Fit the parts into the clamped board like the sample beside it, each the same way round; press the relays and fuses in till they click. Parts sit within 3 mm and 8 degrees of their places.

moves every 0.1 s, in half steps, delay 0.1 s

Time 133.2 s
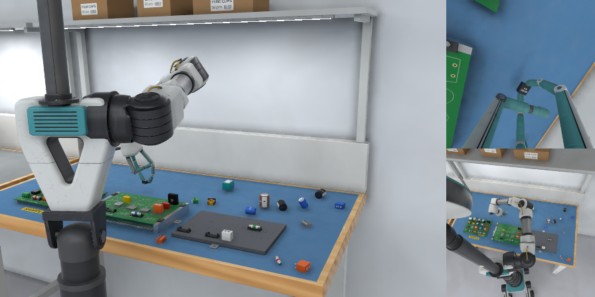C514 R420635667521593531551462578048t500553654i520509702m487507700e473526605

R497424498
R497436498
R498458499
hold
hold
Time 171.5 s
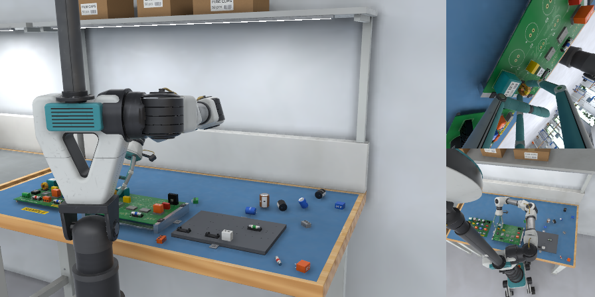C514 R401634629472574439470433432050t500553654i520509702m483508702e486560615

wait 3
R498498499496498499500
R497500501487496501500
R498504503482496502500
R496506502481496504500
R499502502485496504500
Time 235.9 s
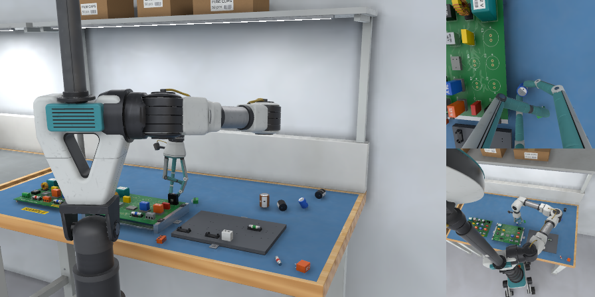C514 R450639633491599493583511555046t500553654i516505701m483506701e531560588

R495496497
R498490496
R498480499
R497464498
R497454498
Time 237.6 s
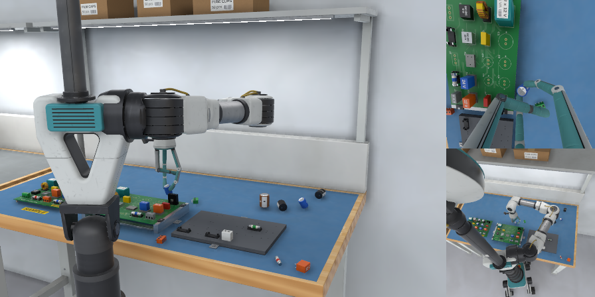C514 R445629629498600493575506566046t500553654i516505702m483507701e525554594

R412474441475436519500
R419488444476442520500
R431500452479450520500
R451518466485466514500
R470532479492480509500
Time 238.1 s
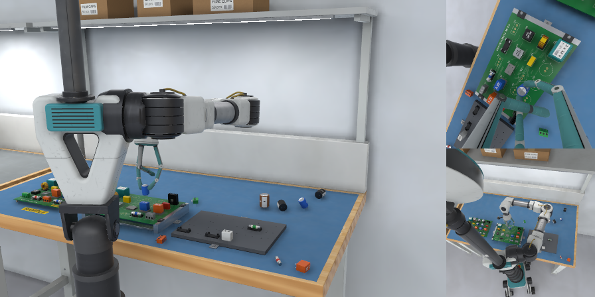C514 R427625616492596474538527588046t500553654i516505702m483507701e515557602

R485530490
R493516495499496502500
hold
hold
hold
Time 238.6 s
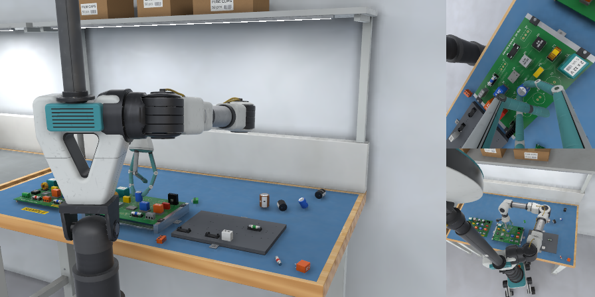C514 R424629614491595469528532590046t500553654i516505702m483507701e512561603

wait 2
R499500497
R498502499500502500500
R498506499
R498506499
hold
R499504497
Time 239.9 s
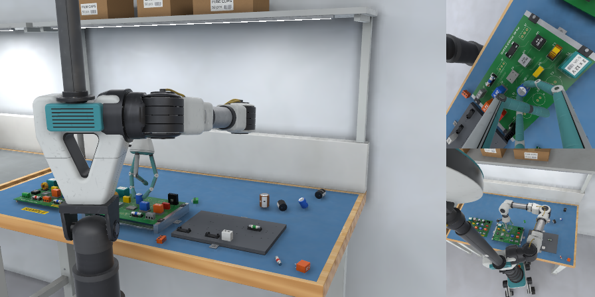C514 R424631614491595469529532590046t500553654i516505702m483507701e513562603

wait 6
R498500499
R498502499
R498504499
hold
hold
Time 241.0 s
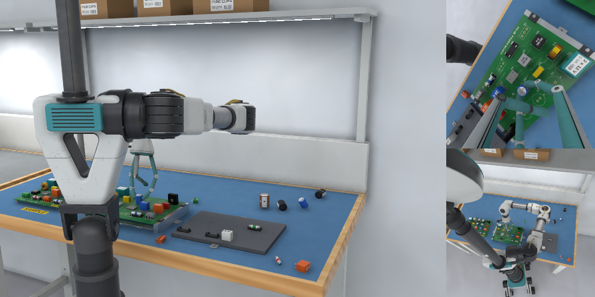C514 R424632614491595469529532590046t500553654i516505702m483507701e513563603

R497500498
hold
hold
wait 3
Ri507504500m492504500
Ri506504499m493504499
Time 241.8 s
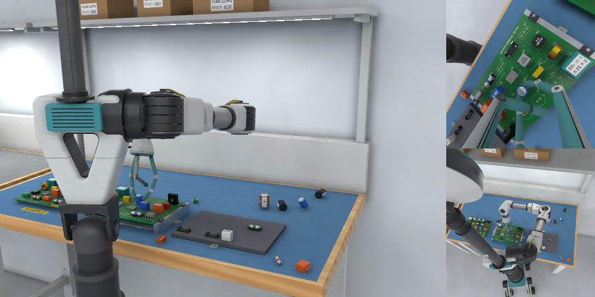C514 R424633614491595469529532590046t500553654i516505702m483507701e512563603

Ri506503499m493504499
Ri506504499m496503499
Ri503504499m500502499
Ri501503499
hold
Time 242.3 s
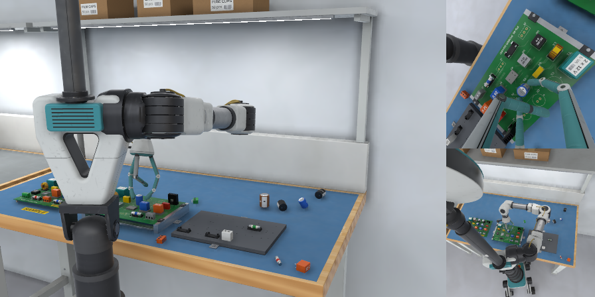C514 R424633613491595469529532590059t500553654i525511700m475512700e512563603

Ri499501500m501501500
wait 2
R504464498501502498500
R518434498502502497500
R558430497507506493500
R601454495510510490500
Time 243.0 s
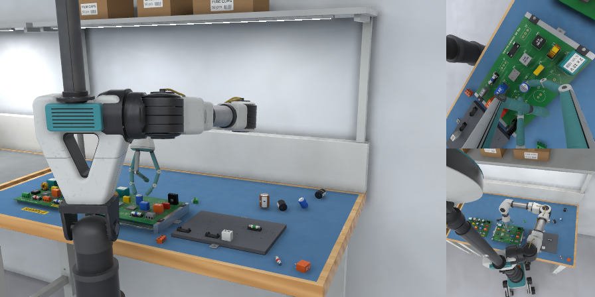C514 R426627614492595470530531590059t500553654i523513700m477513700e513561603

R631480494514514487500e598464425
R644494493515514486500
R645500494517514485500
R645502494516514484500
R645504494517514485500
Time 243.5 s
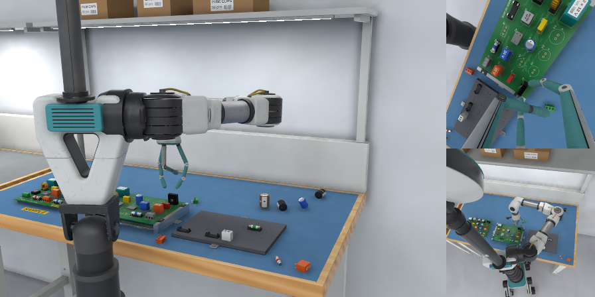C514 R454623614498598481541518589059t500553654i523513700m477513700e532553588

R645504494517514485500
R645504494517514485500
R645504494517514485500
R645504494517514485500
R645504494519514486500
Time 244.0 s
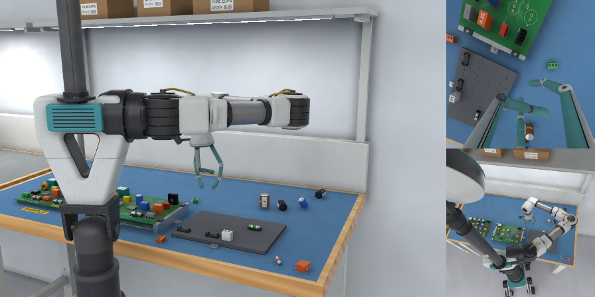C514 R486625614506600493551503586059t500553654i523513700m477513700e548550564

R647504495518514488500
R648504493518514488500
R647506495520516489500
R645506494521516488500
R645506494521514488500
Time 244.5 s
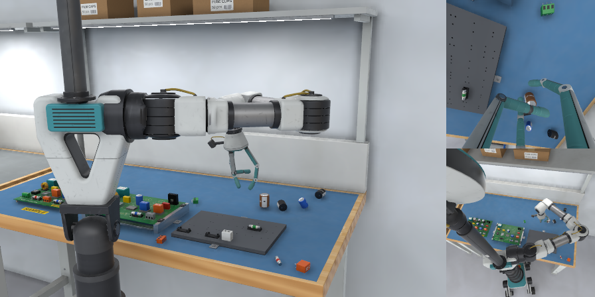C514 R518627614513599506560487579059t500553654i523513700m477513700e556548538

R645504494520514489500
R645504494521514490500
R640504495521514490500
R623506495518512491500
R603508496515510493500
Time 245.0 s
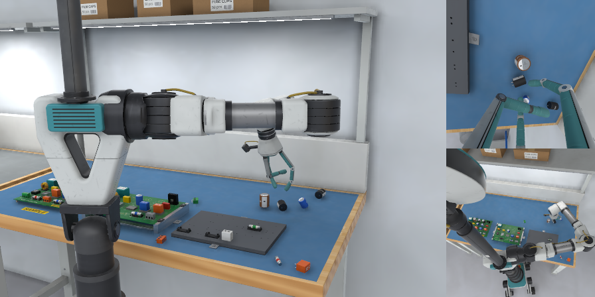C514 R550628614521596518566472569058t500553654i523513700m477513700e558545517

R573516497511506495500
R546524498508504496500
R524520497
hold
hold
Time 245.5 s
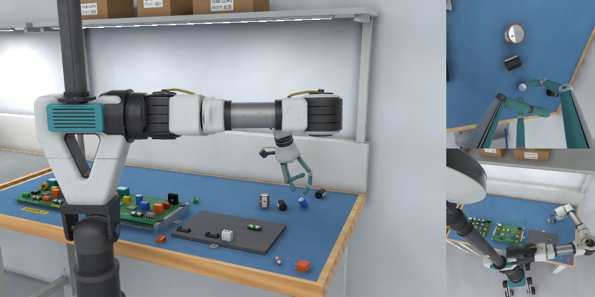C514 R563632614525594523568466565058t500553654i523513700m477513700e557544511

hold
Re502512497
hold
hold
hold
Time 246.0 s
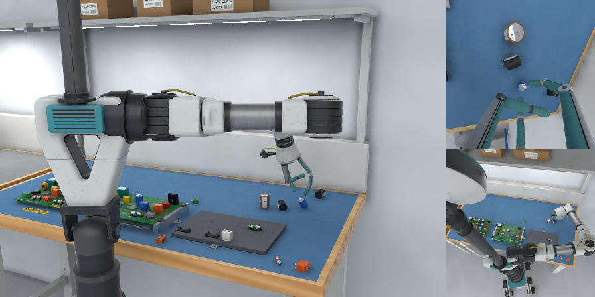C514 R563632614525594524568466565058t500553654i523513700m477513700e557545511

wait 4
R496496499
hold
hold
hold
R501508503497506498500
R504520505492512494500
R509528508487516491500
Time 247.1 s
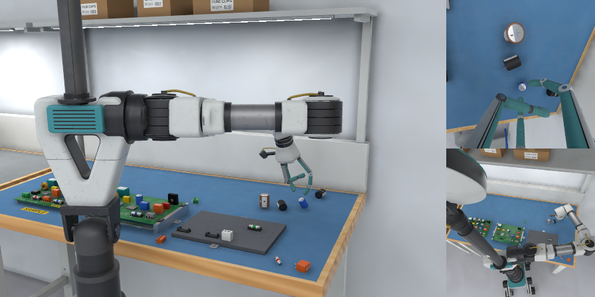C514 R563633614525594523568466564058t500553654i523513700m477513700e557545511

R512528511486518488500
R510526507488516489500
R507524505491512492500
R502520501495508494500
R500516500
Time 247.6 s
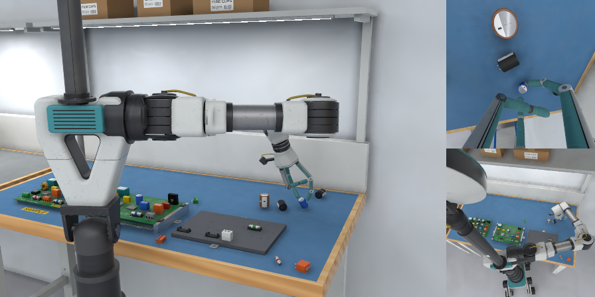C514 R566639616533594512573466559058t500553654i523513700m477513700e558548522

R498510499
hold
hold
hold
hold
hold
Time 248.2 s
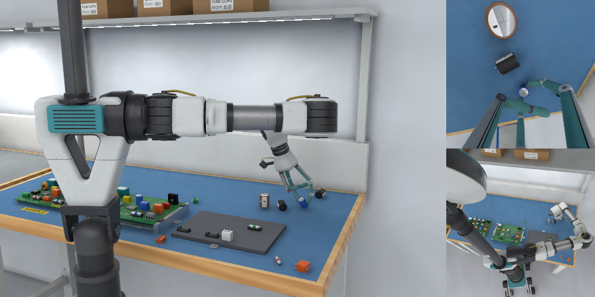C514 R566641616535593510574466559058t500553654i523513700m477513700e558548524

hold
Ri494497501m506497501
hold
Ri493496501m507496501
Ri492495499m508495499
Ri491495499m509495499
Ri490496498m510496498
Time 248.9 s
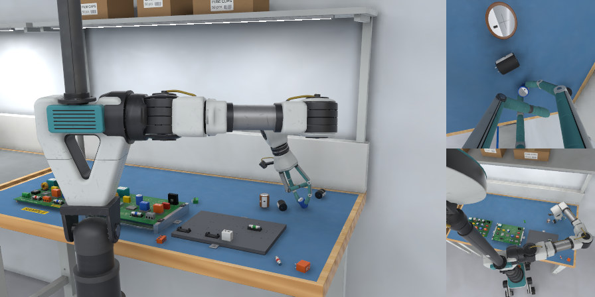C514 R566641616535593510574466558048t500553654i517508701m483508701e558548524

hold
Ri491498498m509499498
hold
hold
R497488498
R497478498
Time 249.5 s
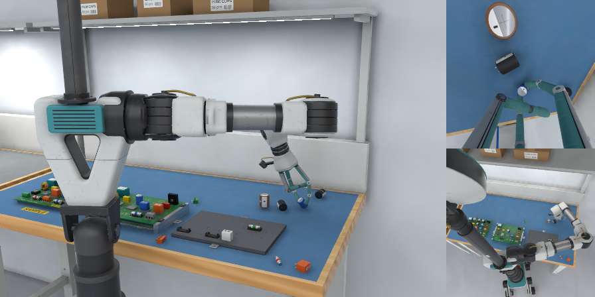C514 R566641616535593510574466558047t500553654i517508701m483507701e558548524

R498466499
R498462499
R498470499
hold
R497492498
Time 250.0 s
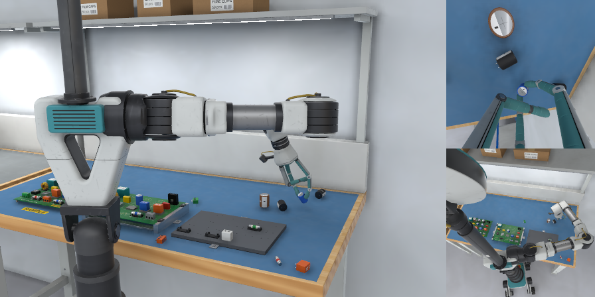C514 R566636616535593510574466559047t500553654i517507701m483507701e558548523

hold
hold
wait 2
R475480497505510503500
R451462497510522507500
R420452496516538509500
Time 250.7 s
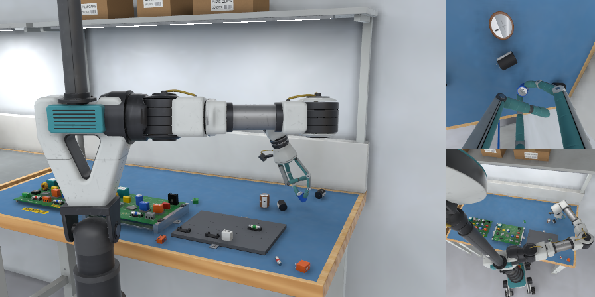C514 R565634616534593510576466556047t500553654i517507701m483507701e558547523

R399454495519548511500
R384460495521554512500
R381462496521558515500
R380464494520558516500e501496527
R381462493520560516500e500494532
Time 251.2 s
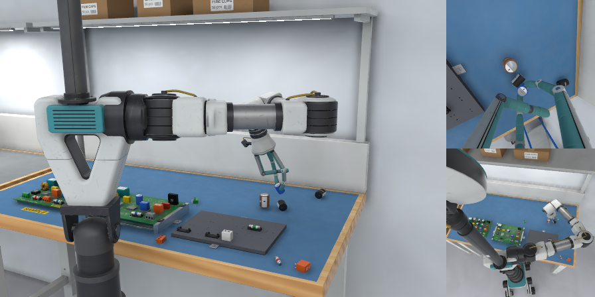C514 R543626615530595512592468521047t500553654i517507701m483507701e558547525

R381462493520560516500e500494539
R381464493520560516500e498494542
R381468496520560516500
R380472494519560518500
R380482494516562519500
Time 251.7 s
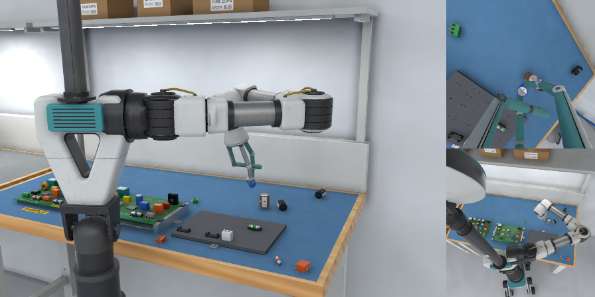C514 R518619614525596515595479475047t500553654i517507701m483507701e557546535

R379488492516562519500
R379494492516564519500
R379494492516564519500
R379496492515564520500e473504581
R379496492515562520500e469504583
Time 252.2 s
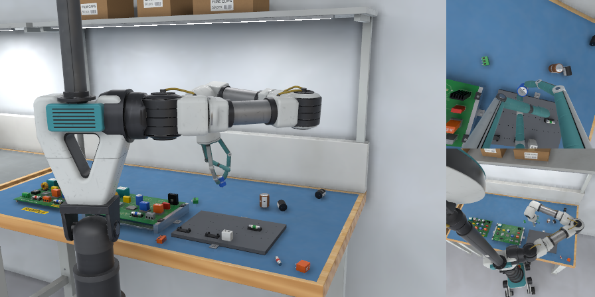C514 R492617613519597517575496434047t500553654i517507701m483507701e553547552

R381496493512564521500e465504585
R379496492512564521500
R382496491512564521500
R380496490512564521500
R380496490510564521500
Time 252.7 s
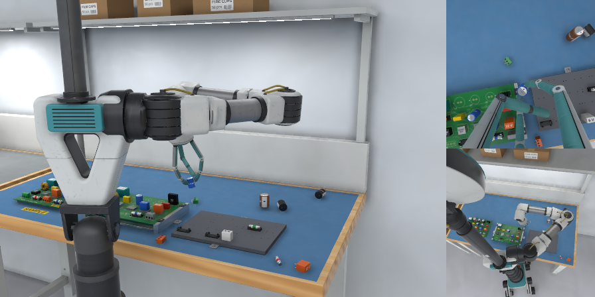C514 R467617612513597519538513408047t500553654i517507701m483507701e544549573

R380498490508564523500
R386508489507562522500
R393520489508558520500e429526570
R415538490506546516500
R440552492505532511500
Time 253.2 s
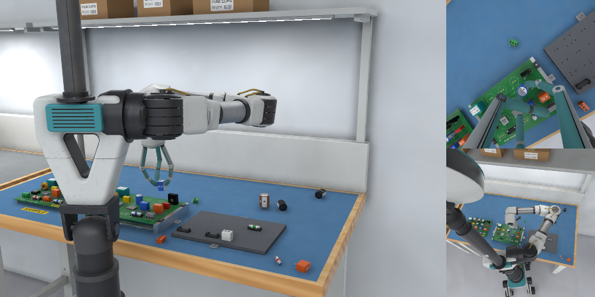C514 R443619610507598520492521402047t500553654i517507701m483507701e527554593

R466554493503518507500
R483548496502510504500
R492532497
hold
hold
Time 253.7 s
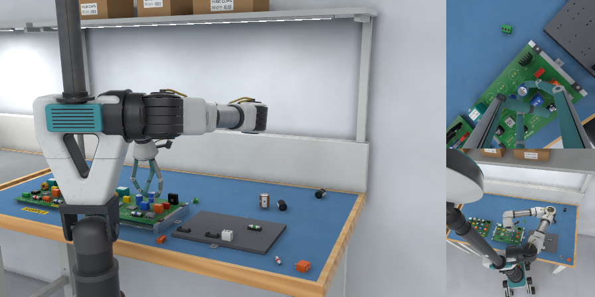C514 R437629610505598521480522404047t500553654i517507701m483507701e521561597

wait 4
R498500499
R498504499498500499500
R498508499
R498508499
R497506498
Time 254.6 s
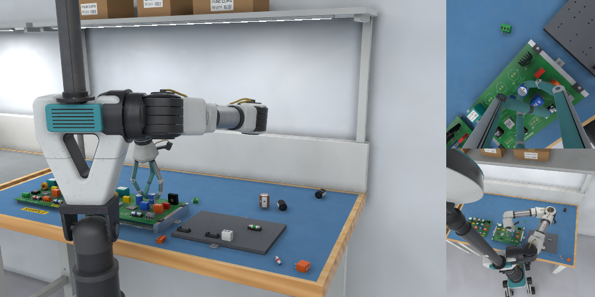C514 R437630610505598521480521404047t500553654i517507701m483507701e521561597

R497504498
R497504498
R497504498
hold
R498500499
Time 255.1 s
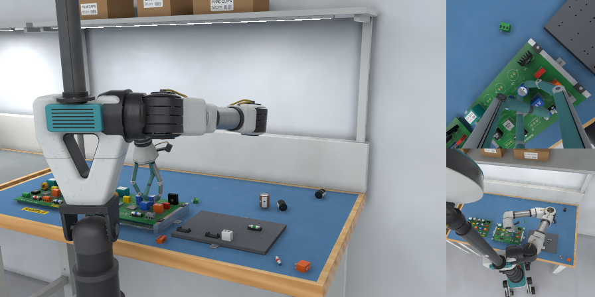C514 R437632610506598520480521404047t500553654i517507701m483507701e521562597

hold
hold
hold
R497498498
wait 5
R499500497
hold
hold
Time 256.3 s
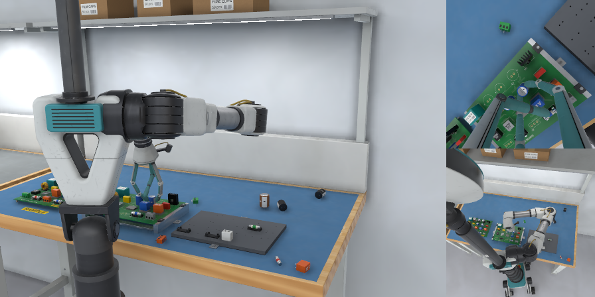C514 R437632610505598520480521404047t500553654i517507701m483507701e521563597

hold
hold
R497498498
R497500498
R497502498
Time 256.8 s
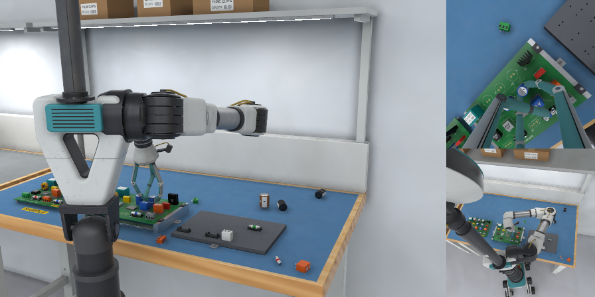C514 R437632610505598520480521404047t500553654i517507701m483507701e521563596

R497504498
hold
hold
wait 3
R498498499
hold
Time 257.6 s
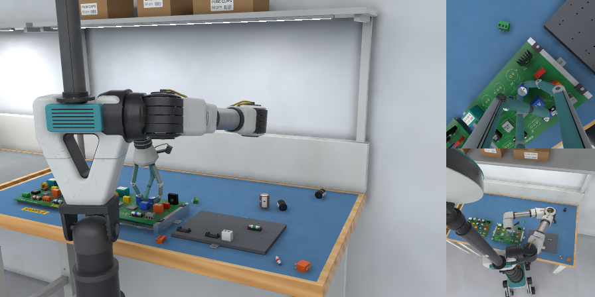C514 R437633610506598520480521404047t500553654i517507701m483507701e521563596

hold
Ri508504500m492504500
Ri507504499m493504499
Ri507504499m493504499
Ri504503499m496503499
Ri501502499m500502499
Ri499501499
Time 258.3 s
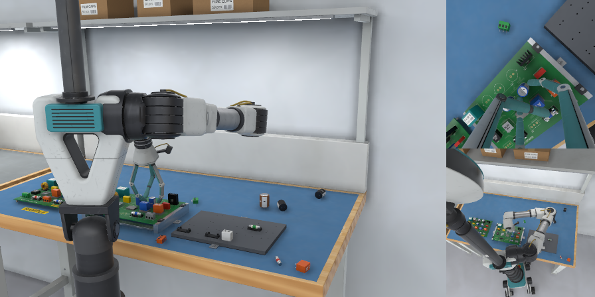C514 R437633610506598520480521404059t500553654i524512700m476512700e521563596

hold
Ri499501500
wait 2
R507472500497506501500
R522448500496516502500
R551444506489538505500
R576462509484556509500
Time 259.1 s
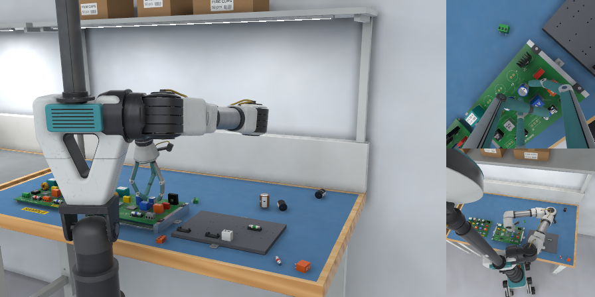C514 R439630610506598519477520405058t500553654i523514700m477513700e523561596

R596478513480568508500
R603486513480574508500e576486414
R603488513479576505500
R603488513480576501500
R603492513480576498500
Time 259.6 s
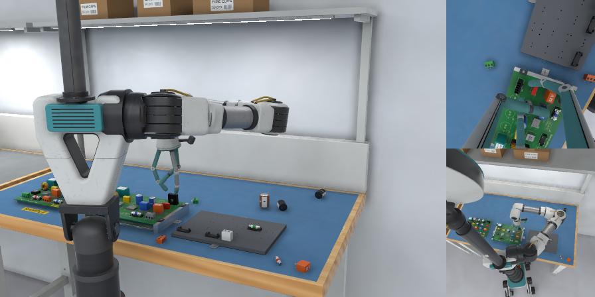C514 R458624612505600503435506424058t500553654i523514700m477513700e537558581

R601496512479576495500
R601498512479576492500
R601498512478576490500
R601498512477574487500
R600498511478574482500
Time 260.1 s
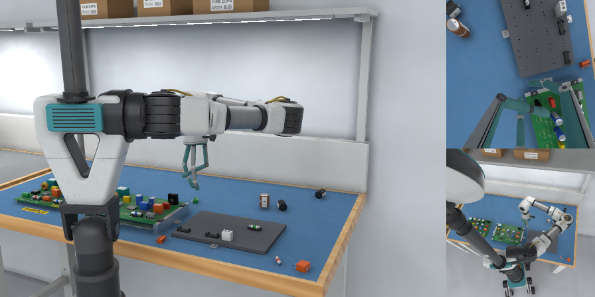C514 R480624614505599484405500470058t500553654i523514700m477513700e545557570

R600498511478574480500
R600498511477574477500
R600498511478572475500e506484492
R600498511479572471500e503474499
R599496512478570468500e499464509
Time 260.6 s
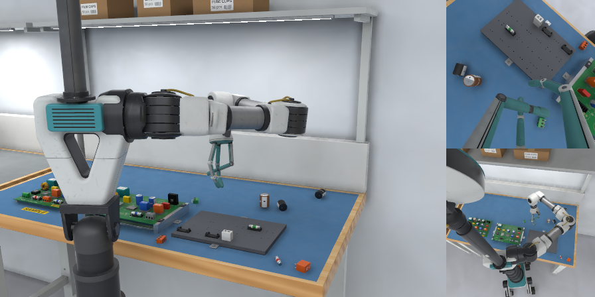C514 R501623615504594465403513523058t500553654i523514700m477513700e547556566

R597496511478570465500e494456520
R597498514477568462500e487452530
R599498512479566461500e482450536
R599498512478564458500e475452543
R597498514478564455500e466460552
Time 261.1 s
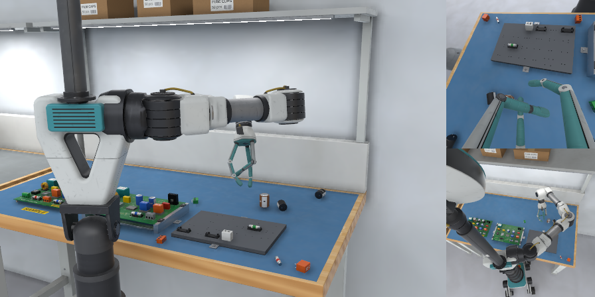C514 R523623617504585448433541561058t500553654i523514700m477513700e545547570

R595500514479562454500e462482559
R590504514480556452500e458502561
R575520511482546459500
R558536508487534466500
R538544505492522477500
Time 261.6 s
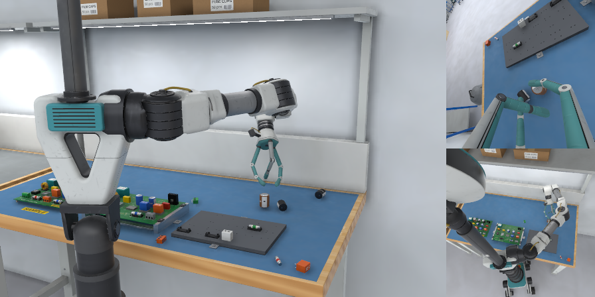C514 R543624619503574433480566572058t500553654i523514700m477513700e538543582

R523544502496514485500
R511530498498506492500
hold
hold
hold
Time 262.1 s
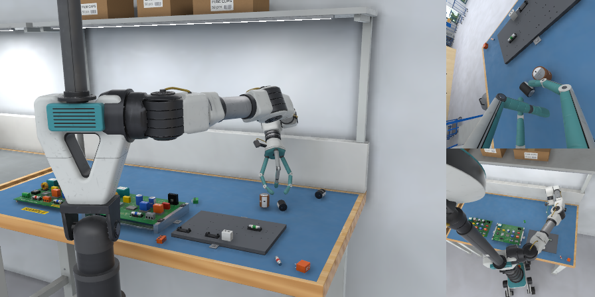C514 R548632620503571429496571571058t500553654i523514700m477513700e533549587

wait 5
R497496498
R495494497
hold
hold
hold
